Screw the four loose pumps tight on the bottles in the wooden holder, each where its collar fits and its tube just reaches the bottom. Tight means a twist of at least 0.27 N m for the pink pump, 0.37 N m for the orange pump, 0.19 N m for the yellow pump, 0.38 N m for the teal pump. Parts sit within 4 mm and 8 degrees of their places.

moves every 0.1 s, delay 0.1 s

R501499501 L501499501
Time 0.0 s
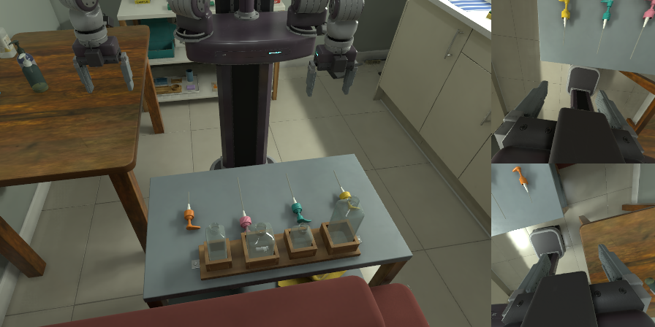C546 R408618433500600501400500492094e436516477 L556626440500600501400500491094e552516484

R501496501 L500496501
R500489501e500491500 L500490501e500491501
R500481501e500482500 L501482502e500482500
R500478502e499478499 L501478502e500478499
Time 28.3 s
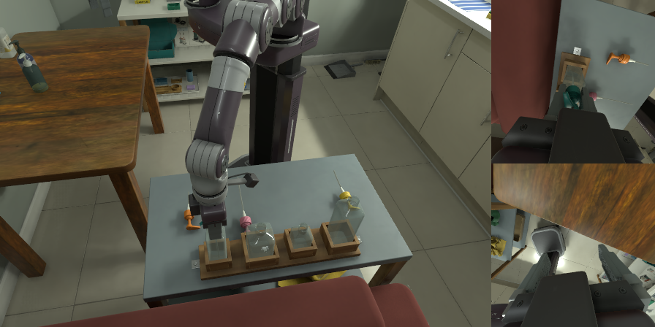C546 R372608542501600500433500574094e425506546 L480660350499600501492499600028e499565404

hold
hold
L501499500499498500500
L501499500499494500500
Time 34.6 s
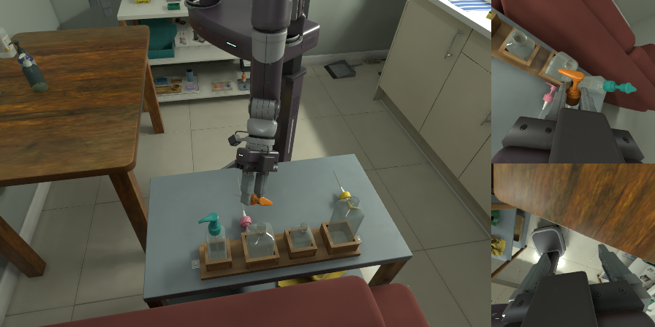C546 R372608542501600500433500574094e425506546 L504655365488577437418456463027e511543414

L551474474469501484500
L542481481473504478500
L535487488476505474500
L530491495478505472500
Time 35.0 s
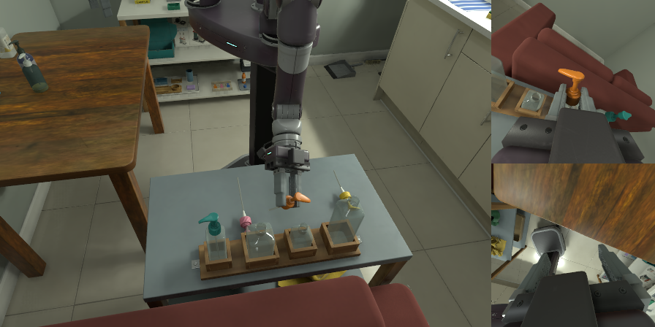C546 R372608542501600500433500574094e425506546 L523645355499547412408464482027e523548412

L526495500480504473500
L522497502484502478500
L517498503487500483500
L510499502492499490500
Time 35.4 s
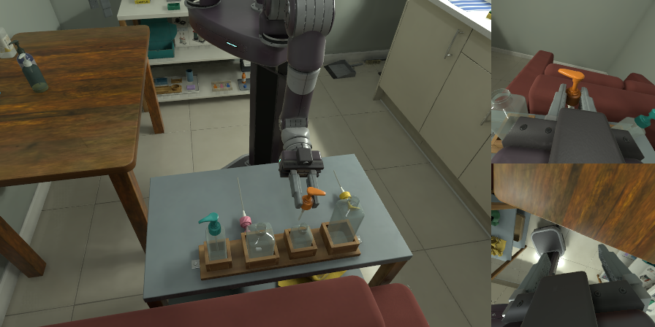C546 R372608541501600500433500574094e425506546 L533643354506523403400494493027e529561410

hold
hold
hold
L501506502
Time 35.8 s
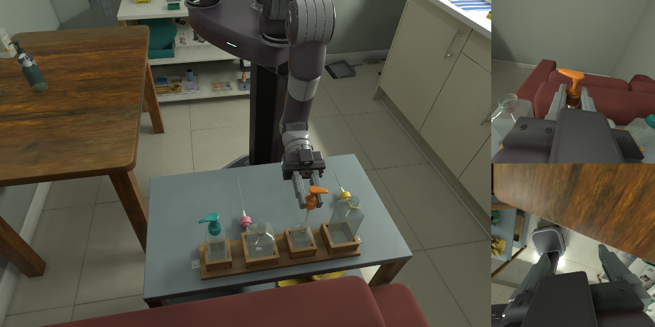C546 R372608541501600500433500574094e425506546 L534644354508517402400500492027e530565410

L501515502501500500500
L501531502503500500500
L500542501506500501500
L500544501508500501500
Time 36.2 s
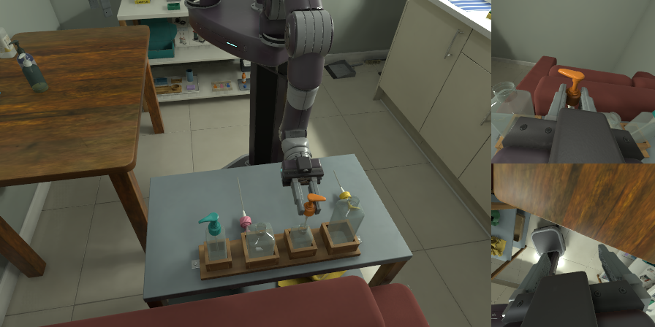C546 R372608542501600500433500574094e425506546 L534653355508520402400500492027e530571409

L500537500509500501500
L501522501507500501500
L501509502503500500500
hold
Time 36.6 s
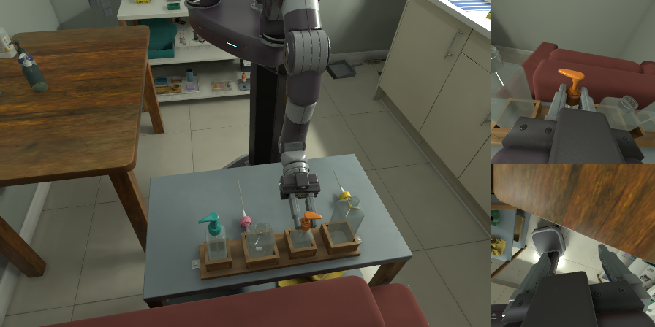C546 R372608541501600500433500574094e425506546 L534666354507530405400499492027e530580408

L500499501
hold
hold
L500501501
L500503501501500501500
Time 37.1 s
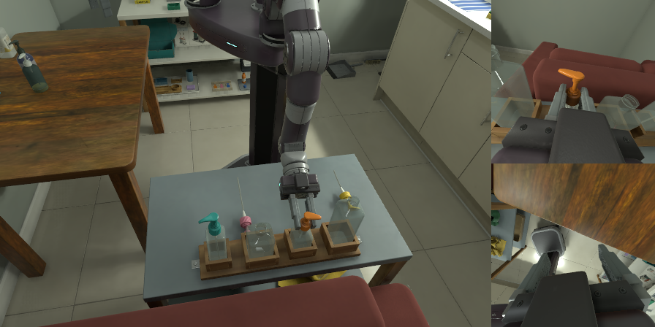C546 R372608541501600500433500574094e425506546 L534666354507530405400500492027e530581408

L500502502
L500500503
L500499504
L500500503499500500500
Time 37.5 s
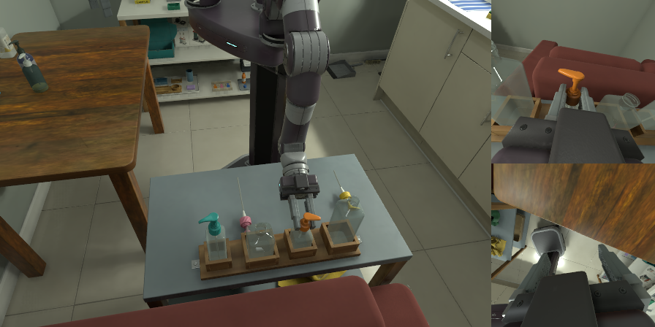C546 R372608541501600500433500574094e425506546 L534667355507531405400499492027e530581408

L501501501497500500500
L501503500495500500500
L501502500496500499500
hold
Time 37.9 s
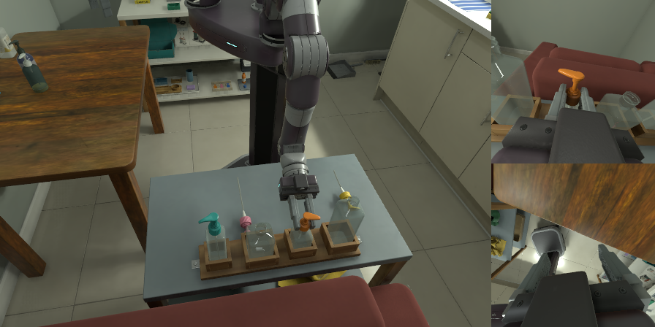C546 R372608542501600500433500574094e425506546 L534668355507527404400499492027e530584409

L500499501499500500500
hold
hold
L501501502497500500500
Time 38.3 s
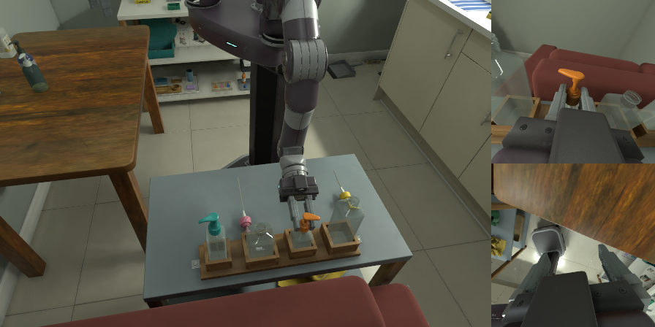C546 R372608542501600500433500574094e425506546 L534668355507525403400499492027e530586409

L501503502494500500500
L500503502494500500500
L500502502496500500529
hold
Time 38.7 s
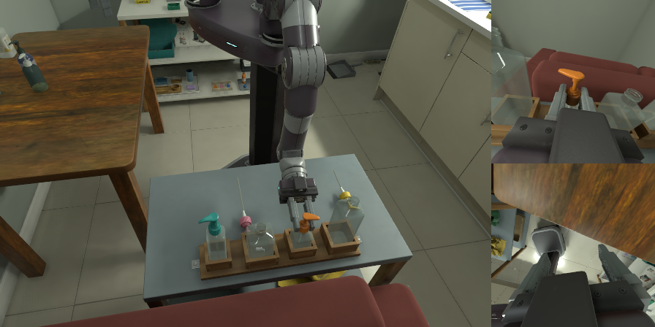C546 R372608542501600500433500574094e425506546 L534670355507519402400499492027e530590410

hold
hold
L500500501501500500538
L500500500503500500500
